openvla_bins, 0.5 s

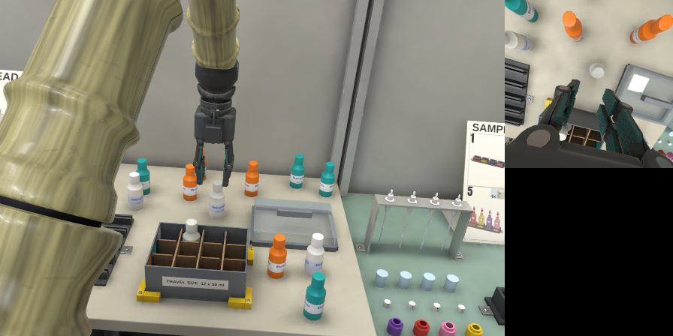R -84 11 1028, -7 88 47, 100 7 1, 42. Camera 639, 7 -88 -47

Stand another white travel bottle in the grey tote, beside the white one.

135 121 156 128 130 129 96
